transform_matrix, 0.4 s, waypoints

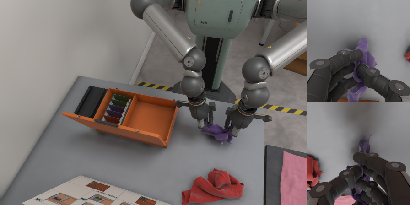R 614 44 129, 1 29 -96, -100 0 -1, 0, tips 0 -4 143, 23 1 144, 0 12 148, -23 0 144. L 613 151 127, 0 -6 -100, 100 0 0, 0, tips 0 5 142, 23 -3 144, 0 -12 147, -23 -4 144. Base. Camera 1040 26 896, -51 -23 -83, -29 95 -9
right matrix: -0.001 -1.000 0.009 0.614 -0.958 0.004 0.286 0.044 -0.286 -0.008 -0.958 0.129; gripper: 0.000; thumb: 0.000 -0.004 0.143; index: 0.023 0.001 0.144; middle: 0.000 0.012 0.148; ring: -0.023 0.000 0.144
left matrix: 0.000 1.000 -0.005 0.613 0.998 0.000 -0.063 0.151 -0.063 -0.005 -0.998 0.127; gripper: 0.000; thumb: 0.000 0.005 0.142; index: 0.023 -0.003 0.144; middle: 0.000 -0.012 0.147; ring: -0.023 -0.004 0.144
base: 0.000 0.000 0.000

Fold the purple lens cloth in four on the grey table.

right matrix: -0.002 -1.000 0.006 0.589 -0.945 0.004 0.326 0.037 -0.326 -0.005 -0.945 0.158; thumb: 0.000 0.005 0.139; middle: 0.000 0.001 0.144; ring: -0.023 0.001 0.144
left matrix: -0.001 1.000 -0.009 0.588 0.997 0.000 -0.075 0.145 -0.075 -0.009 -0.997 0.156; thumb: 0.000 0.000 0.140; index: 0.023 -0.004 0.144; middle: 0.000 -0.004 0.144
